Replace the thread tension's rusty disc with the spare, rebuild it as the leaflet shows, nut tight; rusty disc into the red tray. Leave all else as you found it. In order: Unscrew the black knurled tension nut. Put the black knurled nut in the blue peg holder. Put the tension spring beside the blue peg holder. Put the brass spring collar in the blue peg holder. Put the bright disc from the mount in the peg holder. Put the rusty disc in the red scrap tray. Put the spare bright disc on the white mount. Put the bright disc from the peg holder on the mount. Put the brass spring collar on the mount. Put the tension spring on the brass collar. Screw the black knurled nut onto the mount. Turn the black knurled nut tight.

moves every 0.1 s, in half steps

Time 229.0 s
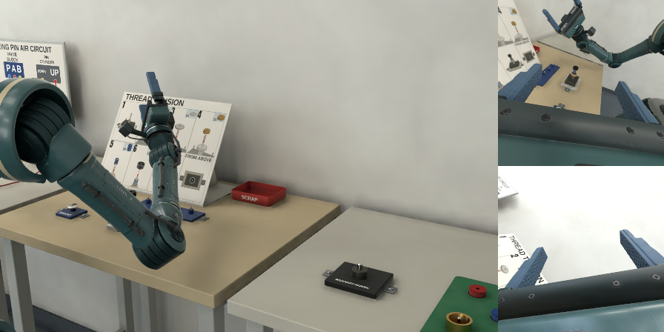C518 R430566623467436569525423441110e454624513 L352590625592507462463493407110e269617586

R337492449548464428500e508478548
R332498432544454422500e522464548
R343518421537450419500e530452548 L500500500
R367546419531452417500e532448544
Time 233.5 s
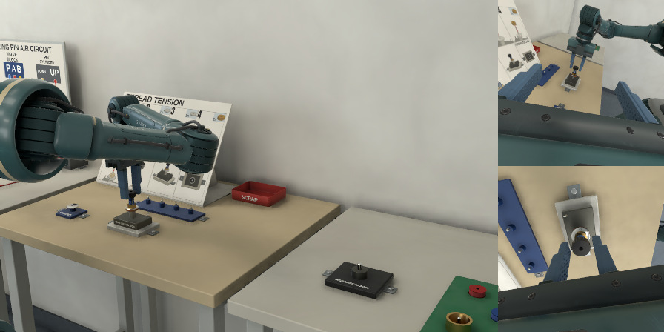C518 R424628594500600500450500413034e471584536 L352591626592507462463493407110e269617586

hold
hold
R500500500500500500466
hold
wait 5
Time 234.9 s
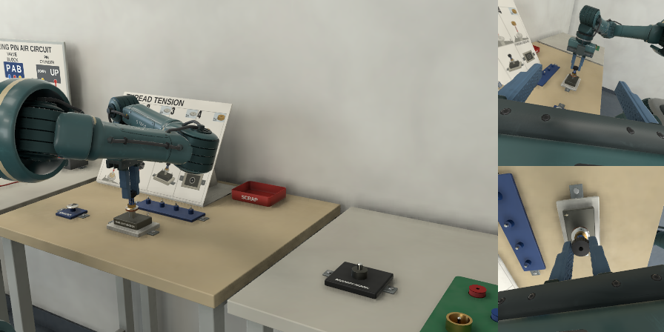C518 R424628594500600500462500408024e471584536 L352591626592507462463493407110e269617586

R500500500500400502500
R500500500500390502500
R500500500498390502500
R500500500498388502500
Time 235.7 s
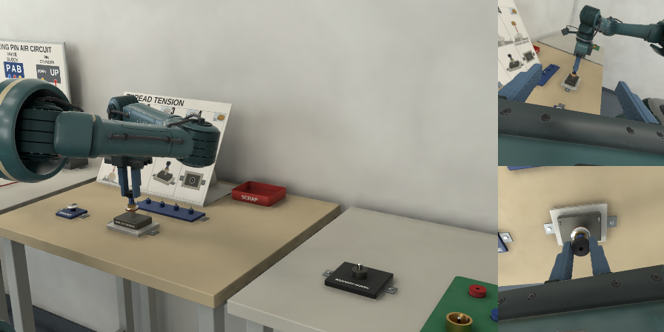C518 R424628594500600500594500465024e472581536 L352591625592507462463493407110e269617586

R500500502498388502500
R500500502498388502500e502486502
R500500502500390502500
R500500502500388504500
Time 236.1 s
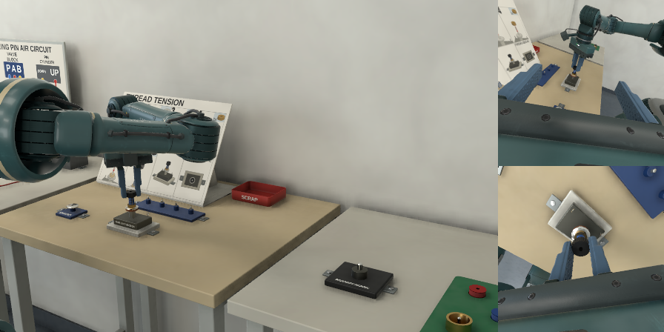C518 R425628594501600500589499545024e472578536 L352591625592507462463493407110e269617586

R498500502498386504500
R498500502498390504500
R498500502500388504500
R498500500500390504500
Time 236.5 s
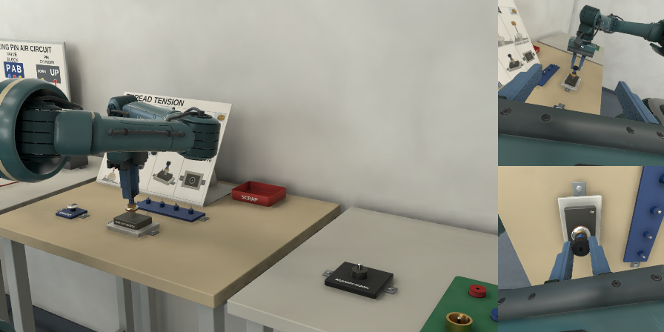C518 R425628594501600500529499596024e473577536 L352591625592507462463493407110e269617586

R498500500498388504500
R498500500498388502500
R500500500498388502500
R500500500498388502500
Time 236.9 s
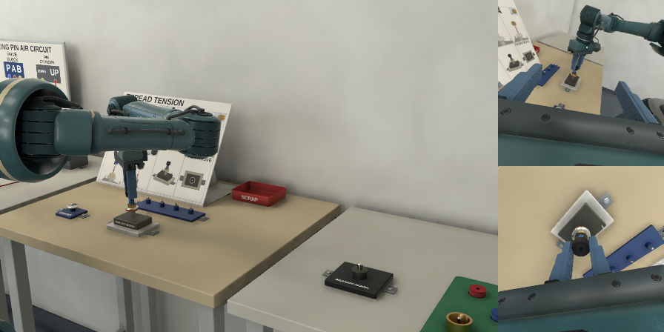C518 R424628594500600501450499587024e473576536 L352591626592507462463493407110e269617586

R500500500498388502500
R500498500498388502500
R500498500498388502500e500488502
R500500500498388502500
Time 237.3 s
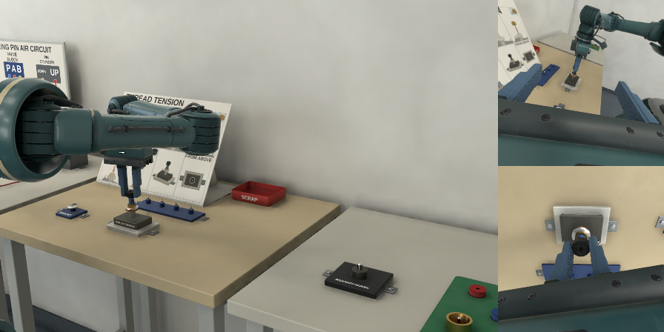C518 R424627594500600500406500533024e473575536 L352591626592507462463493407110e269617586

R500500500498388502500
R500498500498390502500
R500500500498412502500
R500500500500456502500
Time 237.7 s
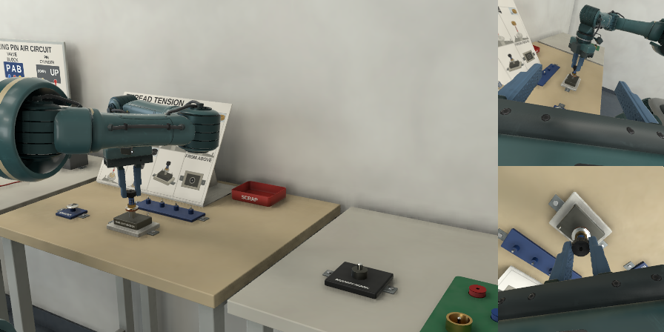C518 R424627594500600500410500456024e473573537 L352591626592507462463493407110e269617585

L500500500
hold
R500500500500500500500
R500500500500500500510
R500500500500500500508
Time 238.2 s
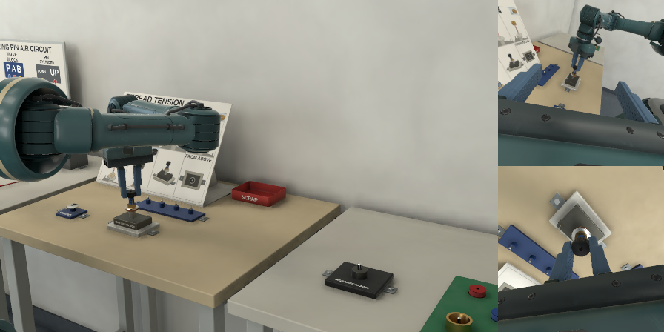C518 R424627594500600500411500455028e473573537 L352591626592507462463493407110e269617585

hold
hold
R500500500500524500500
R500500500500568500500
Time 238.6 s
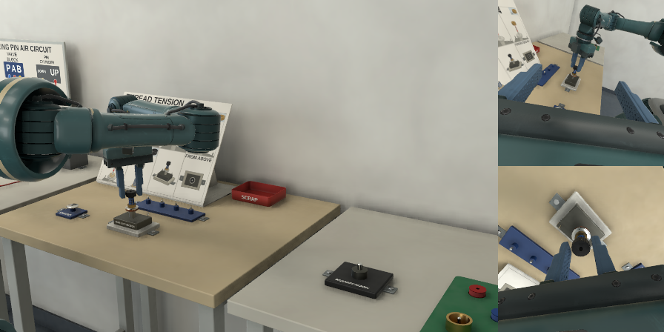C518 R424627594500600500408500460032e473573537 L352591626592507462463493407110e269617585

R500500500500600498500
R500500500500610498500
R498500500500610498500e500502500
R500500500502612498500
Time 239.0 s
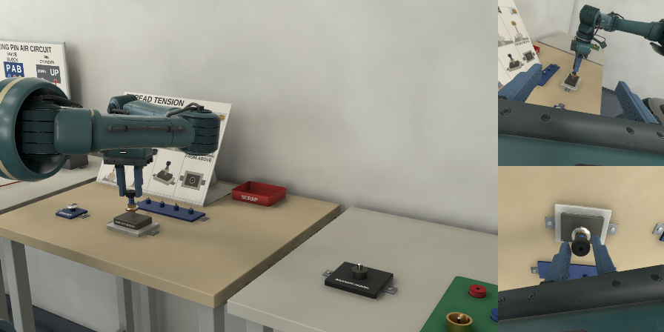C518 R424627594500600500406500534032e473575537 L352591626592507462463493407110e269617585

R500500500502612498500
R500500500500612498500
R500500500500612498500
R500500500502612498500
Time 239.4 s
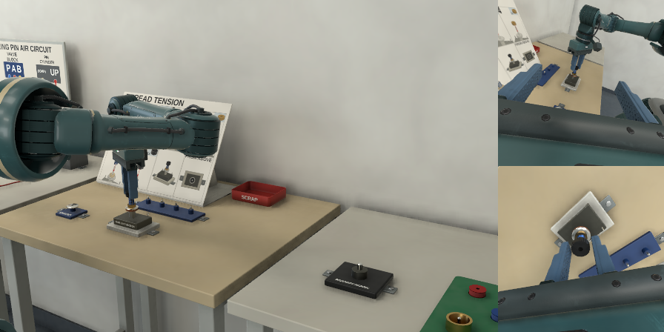C518 R424627594500600500461500592032e473576537 L352591626592507462463493407110e269617585

R500500500502612498500e502500498
R500500500500612498500
R500500500500612498500
R500500500502612498500
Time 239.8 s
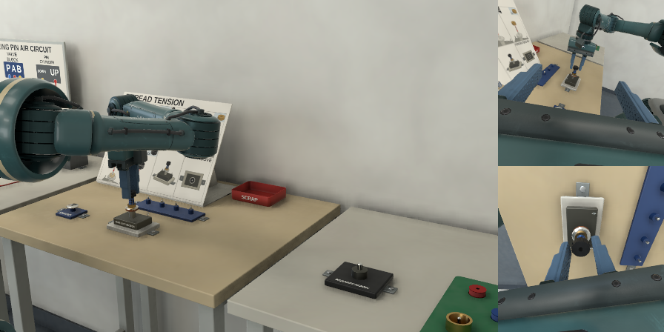C518 R424627594500600500541500591032e473577537 L352591626592507462463493407110e269617586

R500500500502610498500
R500500500502612498500
R500500500500612498500
R498500500500612498500
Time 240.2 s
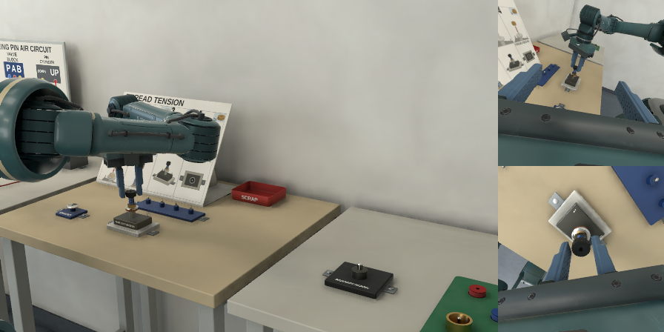C518 R424627594500600500594500534032e472578536 L352591626592507462463493407110e269617586

R500500500500612498500
R500500500502610498500
R500500500502610498500
R500500500500612498500e500502500
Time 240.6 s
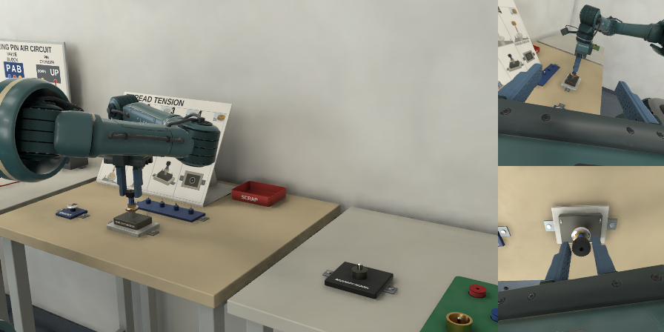C518 R424627594500600500593500464032e472581536 L352591626592507462463493407110e269617586

R500500500500614498500
R500500500500614498500
R498500498500610498500
R498500500500612498500
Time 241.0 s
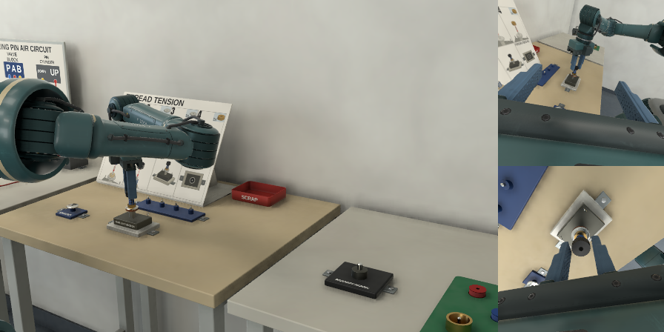C518 R424627594500600500537500407032e472582536 L352591626592507462463493407110e269617586

R500500500502612498500
R500500500502612498500
R500500500500588498500
R500502500500544500500
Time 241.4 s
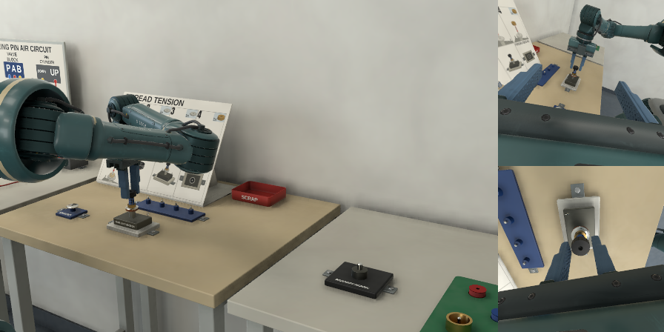C518 R424627594500600500454500411032e471584536 L352591626592507462463493407110e269617586

R500500500500512500500
hold
R500500500500500500468
hold
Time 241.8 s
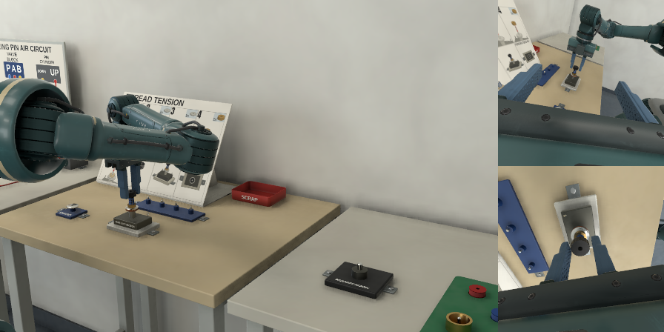C518 R424627594500600500449500414029e471584536 L352591626592507462463493407110e269617586

hold
hold
R500500500498474500500
R500500500498432500500
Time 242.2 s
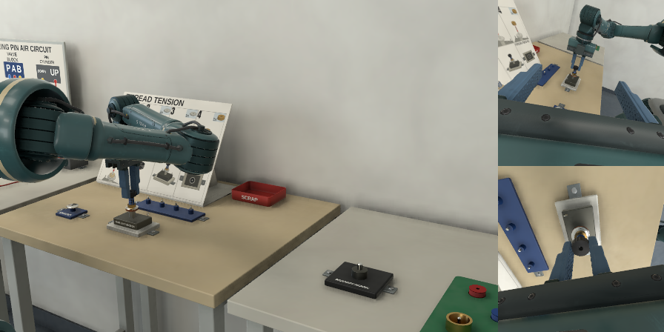C518 R424627594500600500455500411024e471584536 L352591626592507462463493407110e269617586

R500500500498400502500
R500500500498388502500
R500500500498388502500
R500500500498390502500
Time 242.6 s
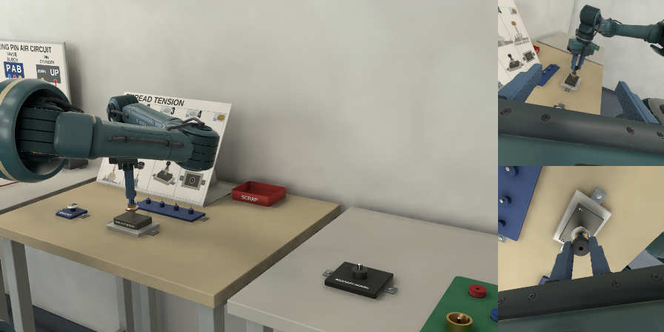C518 R424627594500600500530500404024e472582536 L352591626592507462463493407110e269617586

R500500500498388502500e504486500
R500500500500388502500
R500500502500388502500
R500500502498388502500
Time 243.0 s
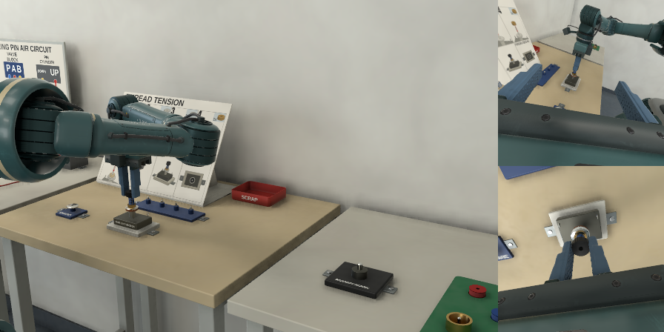C518 R424627594500600500590500456024e472580536 L352591626592507462463493407110e269617586

R500500502498386502500
R498500502500388504500
R498500502500386504500
R498500502500388504500
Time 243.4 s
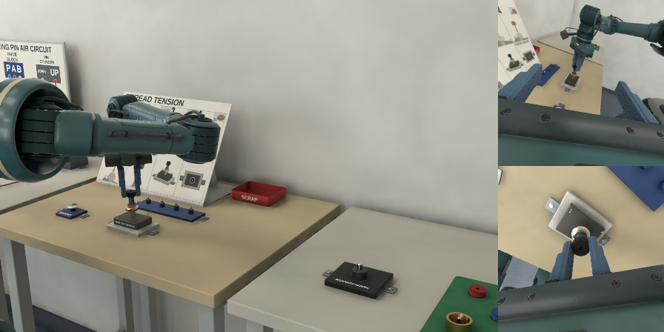C518 R425627594501600500593499536024e472578536 L353591625592507462463493407110e269617586

R498500502498388504500
R498500502498388504500
R498500502498386504500
R498500500498388504500e502490500
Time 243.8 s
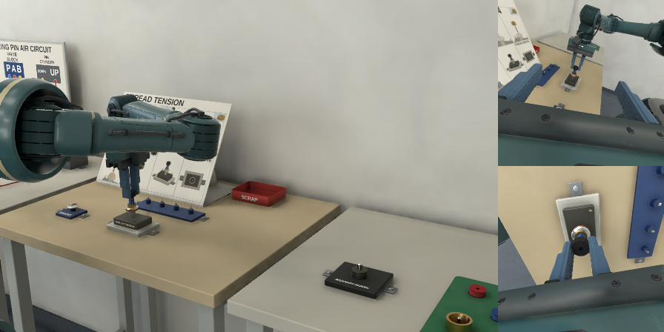C518 R425627594501600500537500593023e473577536 L352591625592507462463493407110e269617586

R498500500498388504500
R498500500498388502500
R498500500498388502500
R498500500498386502500
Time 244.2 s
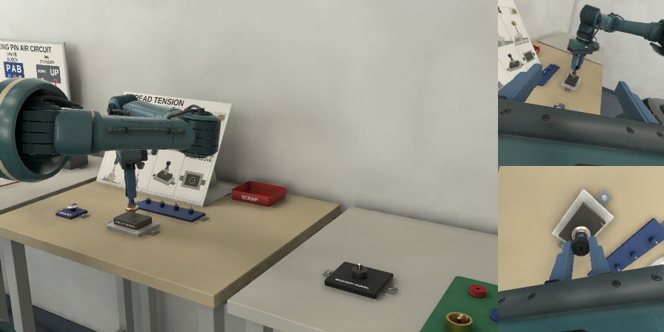C518 R425627594500600500458500591023e473575536 L352591626592507462463493407110e269617586

R498500500498386502500
R498500500498388502500
R498500500498388502500
R498500500498388502500
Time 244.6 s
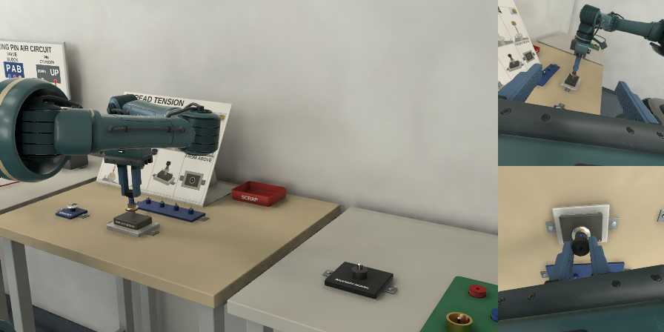C518 R425627594501600500408500540023e473575537 L352591626592507462463493407110e269617586

R498500500498388504500e502488500
R498500500498388504500
R500500500500412502500
R500500500500456502500
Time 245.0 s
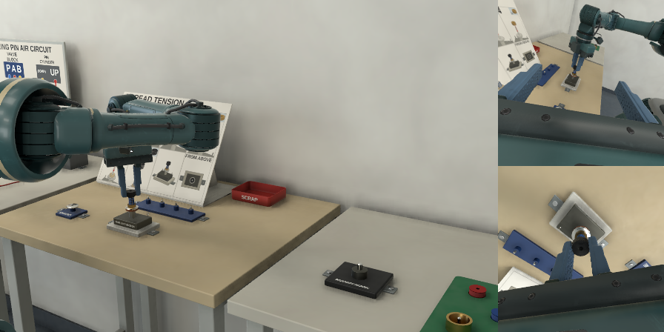C518 R424627594500600500410500457023e473573537 L352591626592507462463493407110e269617586

hold
hold
R500500500500500500510
R500500500500500500509
